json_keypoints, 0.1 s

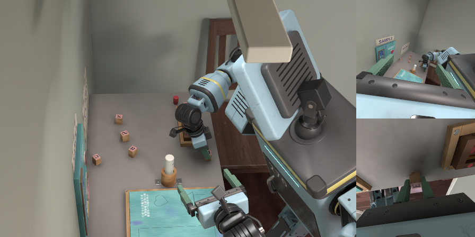R 130 -427 36, -35 14 -92, -33 -94 -2, 27. L 444 65 528, -8 -98 -18, -99 7 8, 110. Base. Camera 937 822 1550, -35 -65 -67, -90 44 4
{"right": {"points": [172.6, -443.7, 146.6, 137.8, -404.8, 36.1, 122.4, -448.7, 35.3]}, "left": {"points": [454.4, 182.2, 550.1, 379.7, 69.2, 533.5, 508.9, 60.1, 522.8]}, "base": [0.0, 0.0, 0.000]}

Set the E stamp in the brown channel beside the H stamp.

{"right": {"points": [173.0, -444.0, 149.0, 136.6, -409.5, 38.4, 124.2, -444.9, 37.8]}, "base": [0.1, -0.1, 0.000]}
